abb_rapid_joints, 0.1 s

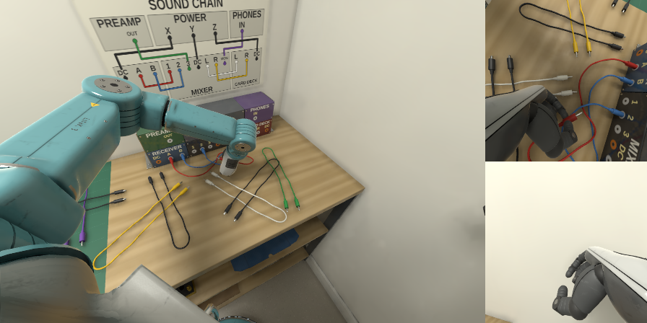R joints 22 10 13 140 16 -81 51, 524 -276 241, 67 47 -58, 71 -63 31, 11, tips 18 29 106, 18 65 107, 6 44 74. L joints 98 40 -112 97 66 -82 -88, 543 320 46, 65 55 -53, 57 11 81, 0, tips 18 -35 106, 19 -56 108, 7 -45 63. Torso joints 274. Base. Head 28 45. Camera 153 38 511, 62 33 -71, 47 -88 0
T_ROB_R: MoveAbsJ [22.5,9.9,13.1,139.6,16.3,-80.5,51.1], vmax, fine, tool0;
T_ROB_R: g_MoveTo 10.8;
T_ROB_R: Set_thumb [17.5,28.7,106.0];
T_ROB_R: Set_index [17.5,65.4,107.4];
T_ROB_R: Set_middle [6.3,43.5,74.3];
T_ROB_L: MoveAbsJ [98.1,39.9,-112.3,97.0,66.1,-81.9,-88.1], vmax, fine, tool0;
T_ROB_L: g_MoveTo 0.4;
T_ROB_L: Set_thumb [18.1,-35.1,106.0];
T_ROB_L: Set_index [18.6,-56.1,107.6];
T_ROB_L: Set_middle [6.7,-45.0,62.9];
Set_torso [273.7];
Set_base [0.0,0.0,0.0];
Set_head [28.1,45.0];

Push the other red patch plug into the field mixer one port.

T_ROB_R: g_MoveTo 11.4;
T_ROB_R: Set_thumb [17.5,28.5,106.1];
T_ROB_R: Set_index [17.5,65.5,107.3];
T_ROB_R: Set_middle [6.2,43.4,74.7];
T_ROB_L: MoveAbsJ [99.2,41.7,-114.6,97.2,67.8,-83.3,-101.0], vmax, fine, tool0;
T_ROB_L: g_MoveTo 0.0;
T_ROB_L: Set_thumb [19.9,-48.6,98.4];
T_ROB_L: Set_index [21.6,-44.0,99.6];
T_ROB_L: Set_middle [6.7,-45.1,62.9];
Set_head [28.0,45.0];
